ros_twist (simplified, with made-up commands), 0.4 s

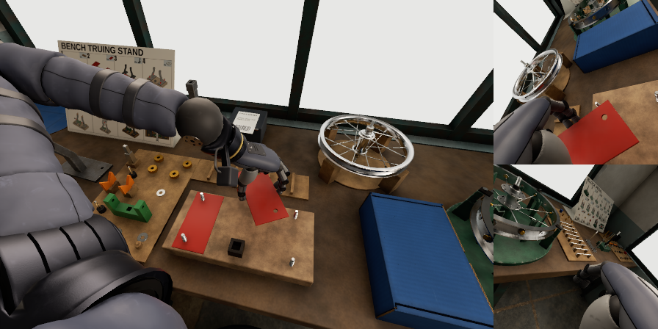R 304 -520 111, 19 -8 -98, 89 -41 21, 85, tips 15 -3 124, 23 97 125, 6 97 125, -10 40 66, -22 39 59. L 384 184 103, 1 -1 -100, -77 63 -1, 68, tips 15 -3 125, 24 -85 125, 6 -86 125, -10 -42 56, -22 -42 51. Base. Head 34 45. Camera 117 45 491, 58 39 -71, 56 -83 0

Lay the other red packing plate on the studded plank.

right_twist: {linear: {x: 0.000, y: 0.000, z: 0.000}, angular: {x: 0.00, y: 0.00, z: 0.00}}
right_gripper: {position: 0.085}
right_thumb: {thumb_x: 0.000, thumb_y: 0.000, thumb_z: 0.000}
right_index: {index_x: 0.000, index_y: 0.000, index_z: 0.000}
right_middle: {middle_x: 0.000, middle_y: 0.000, middle_z: 0.000}
right_ring: {ring_x: 0.000, ring_y: 0.000, ring_z: 0.000}
right_little: {little_x: 0.000, little_y: 0.000, little_z: 0.000}
left_twist: {linear: {x: -0.067, y: -0.181, z: 0.004}, angular: {x: 0.01, y: 0.00, z: -1.00}}
left_gripper: {position: 0.053}
left_thumb: {thumb_x: 0.000, thumb_y: 0.000, thumb_z: 0.000}
left_index: {index_x: 0.000, index_y: 0.000, index_z: 0.000}
left_middle: {middle_x: 0.000, middle_y: 0.000, middle_z: 0.000}
left_ring: {ring_x: 0.000, ring_y: 0.000, ring_z: 0.000}
left_little: {little_x: 0.000, little_y: 0.000, little_z: 0.000}
cmd_vel: {linear: {x: 0.000, y: 0.000}, angular: {z: 0.000}}
head: {pan: 0.00, tilt: 0.00}
